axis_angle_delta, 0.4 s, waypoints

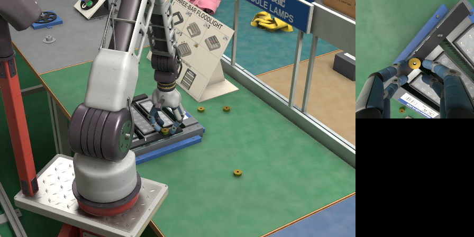R 703 44 77, 0 0 -100, -13 99 0, 31, tips 18 -24 146, 18 24 146, -18 23 146, -18 -23 146. Base. Camera -666 -590 1128, 76 33 -56, 40 -92 0

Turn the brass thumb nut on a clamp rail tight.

position: -0.6 1.1 -0.2; rotation: 0.00 0.00 1.00 40.5; gripper: 1.8; thumb: 0.0 0.5 0.0; index: 0.0 -1.0 0.0; middle: 0.0 -0.4 0.0; ring: 0.0 0.6 0.0
